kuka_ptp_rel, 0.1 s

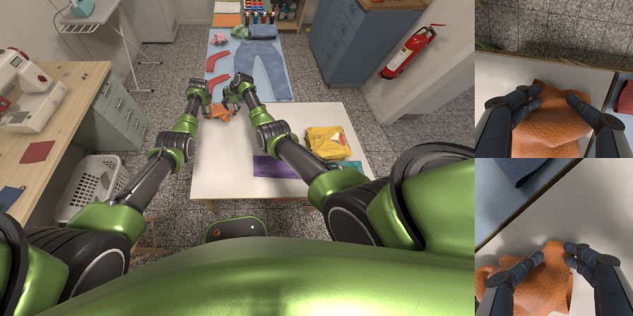R joints -8 50 41 31 -61 129, 779 -74 841, 2 2 -100, -63 -77 -3, 30, tips 0 -24 146, 12 23 147, -12 23 147. L joints -13 51 38 -7 -50 -170, 790 65 840, -2 1 -100, 100 -9 -2, 36, tips 0 27 146, 12 -26 147, -12 -26 147. Torso joints 573. Base. Head -9 63. Camera 98 -10 1558, 45 -7 -89, -15 -99 0

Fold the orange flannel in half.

R: PTP_REL {A1 -0.01, A2 0.06, A3 -0.23, A4 0.05, A5 0.14, A6 -0.09}
R: GRIP(31.0)
L: PTP_REL {A1 0.01, A2 0.06, A3 -0.14, A4 0.00, A5 0.07, A6 0.00}
L: GRIP(36.2)
